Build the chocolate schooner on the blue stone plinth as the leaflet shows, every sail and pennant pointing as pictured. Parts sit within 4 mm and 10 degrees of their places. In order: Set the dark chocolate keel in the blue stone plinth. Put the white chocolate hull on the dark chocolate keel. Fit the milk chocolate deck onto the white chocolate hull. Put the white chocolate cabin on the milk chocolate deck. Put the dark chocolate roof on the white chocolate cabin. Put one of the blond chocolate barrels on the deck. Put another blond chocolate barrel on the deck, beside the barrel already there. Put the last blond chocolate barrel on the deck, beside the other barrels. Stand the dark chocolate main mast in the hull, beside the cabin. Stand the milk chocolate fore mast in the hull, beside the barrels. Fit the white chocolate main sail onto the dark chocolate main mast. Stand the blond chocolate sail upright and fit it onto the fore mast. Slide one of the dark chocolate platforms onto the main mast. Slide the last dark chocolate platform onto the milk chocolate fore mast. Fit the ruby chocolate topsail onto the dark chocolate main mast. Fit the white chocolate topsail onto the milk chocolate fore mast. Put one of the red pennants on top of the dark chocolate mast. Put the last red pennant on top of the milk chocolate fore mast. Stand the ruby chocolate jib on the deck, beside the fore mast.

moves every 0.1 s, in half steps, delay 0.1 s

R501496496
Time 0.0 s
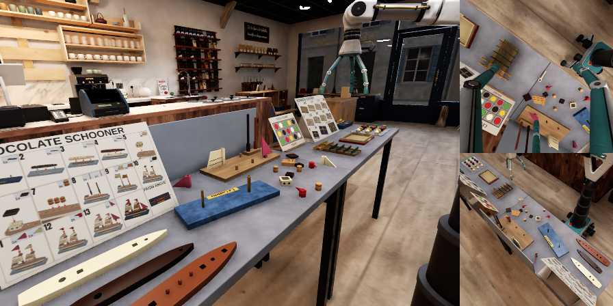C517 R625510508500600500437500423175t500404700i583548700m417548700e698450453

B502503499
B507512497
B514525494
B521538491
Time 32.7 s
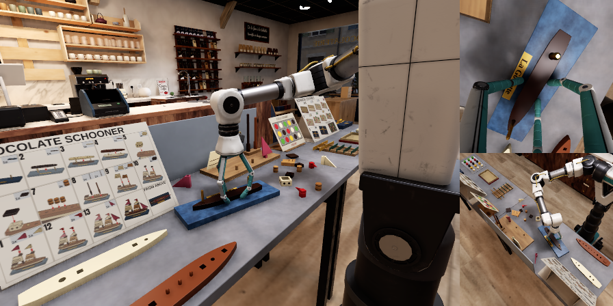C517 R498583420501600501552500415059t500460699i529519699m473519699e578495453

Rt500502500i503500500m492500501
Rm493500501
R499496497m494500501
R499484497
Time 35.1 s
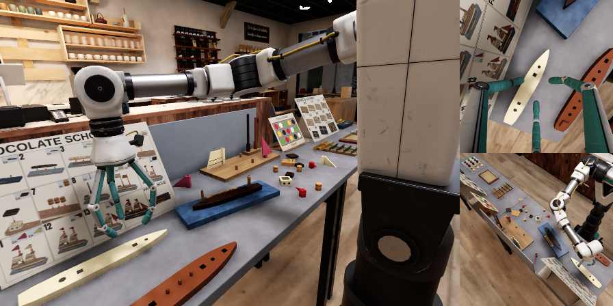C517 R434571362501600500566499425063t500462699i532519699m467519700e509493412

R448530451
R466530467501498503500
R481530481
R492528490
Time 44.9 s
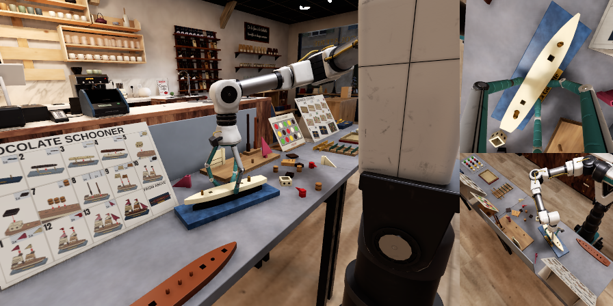C517 R497577424500600500446500584052t500462699i523518698m476518698e578487455

hold
hold
hold
Rt500511498i495493499m505494499
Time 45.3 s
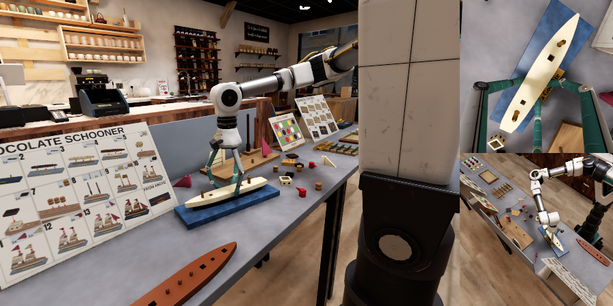C517 R497578424500600500446500584052t500462699i523518698m477518698e578488455

Rt500504500i498498500m502498500
Rt500499500i501500500m499500500
Rt500499500i501500500m499500500
Rt500498500i502500500m498500500
Rt500498500i502501500m497501500
Rt500495500i506503500m493503500
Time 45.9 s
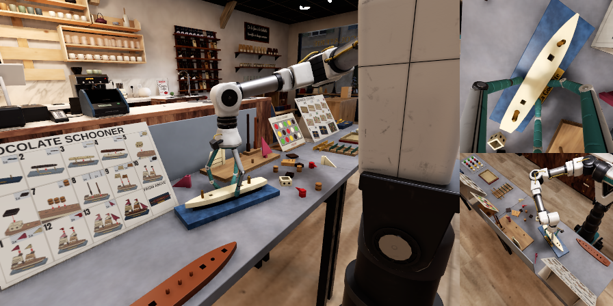C517 R497578425500600500446500584056t500459700i525520698m475519698e578487455

Rt500490500i514505501m485506501
Rt500486500i518507501m482507501
Rt500490500i515505501m486505501
Rt500497500
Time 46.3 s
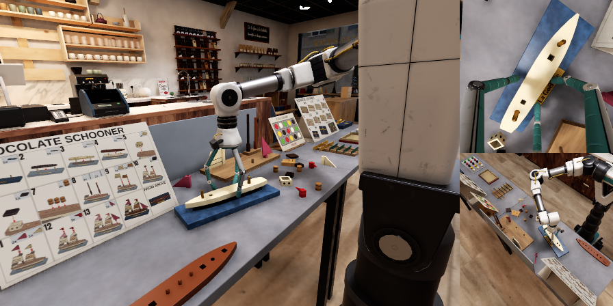C517 R497578424500600500446500584088t500447700i541526699m458526699e578487455

Rm497501500
hold
Rm499500500
R499496497
R499482497
R500464496
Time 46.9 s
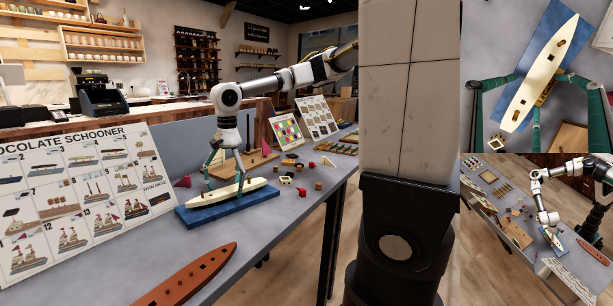C517 R497578424500600500446500584095t500446700i546527700m454527699e578487455

R497438486502498501500
R493418474502496501500
R480416445500494500500
R472428414501494498500
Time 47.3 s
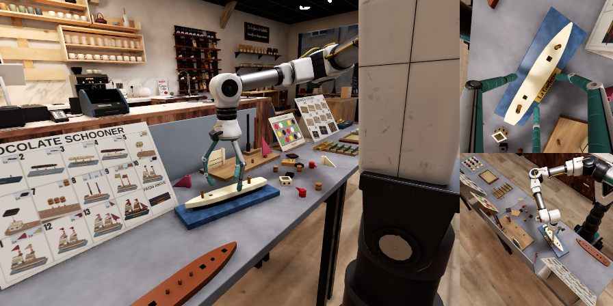C517 R496568422499600501444499583095t500446700i546527700m454527699e577483456

R463450387499492497500
R457462373501490498500
R454474367500490500500
R455484365500490500500
